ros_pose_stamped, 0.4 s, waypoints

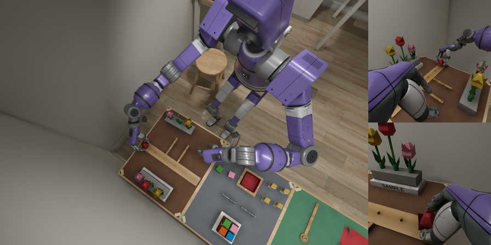R 668 -125 31, -13 50 -86, 97 24 0, 27, tips 15 24 124, 24 65 125, 6 66 125, -10 41 64. L 446 124 167, -18 -47 -87, -93 36 0, 18, tips 15 -24 125, 15 -70 126, 7 -44 75, -10 -41 66. Base. Camera 601 190 998, -19 -26 -95, -74 67 -4
right_pose: {position: {x: 0.6678, y: -0.1254, z: 0.0305}, orientation: {x: -0.595, y: -0.759, z: -0.163, w: 0.211}}
right_gripper: {position: 0.0269}
right_thumb: {thumb_x: 0.0152, thumb_y: 0.0235, thumb_z: 0.1242}
right_index: {index_x: 0.0237, index_y: 0.0649, index_z: 0.1251}
right_middle: {middle_x: 0.0063, middle_y: 0.0660, middle_z: 0.1252}
right_ring: {ring_x: -0.0097, ring_y: 0.0405, ring_z: 0.0641}
left_pose: {position: {x: 0.4461, y: 0.1238, z: 0.1666}, orientation: {x: 0.546, y: -0.796, z: 0.148, w: 0.213}}
left_gripper: {position: 0.0183}
left_thumb: {thumb_x: 0.0146, thumb_y: -0.0235, thumb_z: 0.1246}
left_index: {index_x: 0.0152, index_y: -0.0700, index_z: 0.1255}
left_middle: {middle_x: 0.0067, middle_y: -0.0435, middle_z: 0.0746}
left_ring: {ring_x: -0.0098, ring_y: -0.0406, ring_z: 0.0657}
base: {forward: 0.0000, left: 0.0000, turn_left: 0.000}

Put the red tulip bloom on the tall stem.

right_pose: {position: {x: 0.6421, y: -0.1190, z: 0.0802}, orientation: {x: -0.600, y: -0.757, z: -0.153, w: 0.207}}
right_gripper: {position: 0.0119}
right_thumb: {thumb_x: 0.0161, thumb_y: 0.0304, thumb_z: 0.1226}
right_index: {index_x: 0.0229, index_y: 0.0615, index_z: 0.1245}
right_middle: {middle_x: 0.0062, middle_y: 0.0626, middle_z: 0.1241}
right_ring: {ring_x: -0.0097, ring_y: 0.0406, ring_z: 0.0597}
left_pose: {position: {x: 0.4462, y: 0.1240, z: 0.1666}, orientation: {x: 0.547, y: -0.796, z: 0.148, w: 0.213}}
left_gripper: {position: 0.0180}
left_thumb: {thumb_x: 0.0147, thumb_y: -0.0235, thumb_z: 0.1245}
left_index: {index_x: 0.0152, index_y: -0.0702, index_z: 0.1255}
left_middle: {middle_x: 0.0066, middle_y: -0.0435, middle_z: 0.0747}
left_ring: {ring_x: -0.0098, ring_y: -0.0406, ring_z: 0.0658}
base: {forward: 0.0002, left: 0.0000, turn_left: 0.000}
